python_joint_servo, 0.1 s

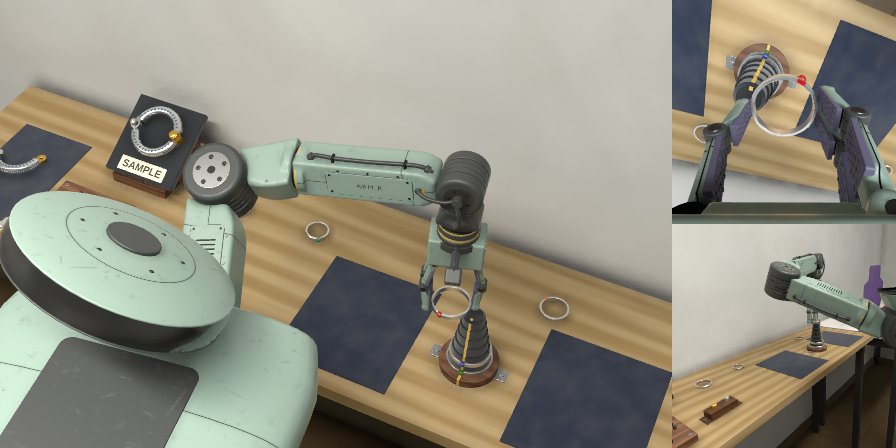R joints -22 111 76 106 -114 -97 -96, 591 -260 985, 0 1 -100, -15 99 1, 62. Torso joints 617. Base. Camera -472 -446 2246, 66 23 -72, 31 -95 -2
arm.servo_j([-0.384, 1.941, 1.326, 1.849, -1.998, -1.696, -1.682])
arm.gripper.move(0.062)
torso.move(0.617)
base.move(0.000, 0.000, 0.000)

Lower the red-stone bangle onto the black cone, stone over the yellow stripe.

arm.servo_j([-0.313, 1.951, 1.365, 1.795, -1.989, -1.672, -1.835])
arm.gripper.move(0.054)
